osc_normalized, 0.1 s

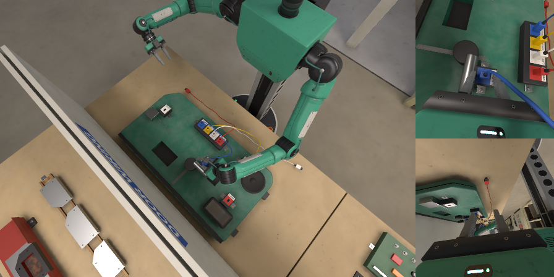R 389 -455 207, -2 75 -67, -100 -1 2, 42. L 631 131 104, 0 -59 -81, -100 -2 1, 42. Base. Camera 788 293 1145, -23 -24 -94, -71 71 0

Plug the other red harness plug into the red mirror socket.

[0.000, 0.000, 0.000, 0.000, 0.000, 0.000, 0.24, 0.000, 0.038, 0.054, 0.000, 0.000, 0.000, 0.24, 0.000, 0.000, 0.000]
